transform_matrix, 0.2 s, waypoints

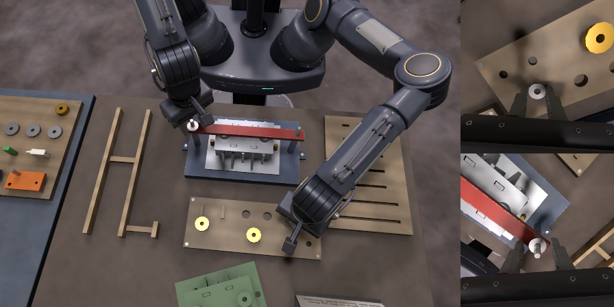R 398 -128 124, 0 0 -100, 71 -71 0, 42. L 594 146 13, 0 0 -100, -50 -87 0, 27. Base. Camera 765 11 801, -40 -5 -91, -10 100 -2
right matrix: 0.706 0.708 0.004 0.398 0.708 -0.706 0.003 -0.128 0.005 0.001 -1.000 0.124; gripper: 0.042
left matrix: 0.868 -0.496 -0.003 0.594 -0.497 -0.868 0.000 0.146 -0.002 0.002 -1.000 0.013; gripper: 0.027
base: 0.000 0.000 0.000

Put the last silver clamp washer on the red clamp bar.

right matrix: 0.706 0.708 0.003 0.397 0.708 -0.706 0.003 -0.128 0.004 0.000 -1.000 0.139
left matrix: 0.872 -0.489 -0.004 0.593 -0.489 -0.872 0.000 0.147 -0.003 0.002 -1.000 0.027; gripper: 0.000
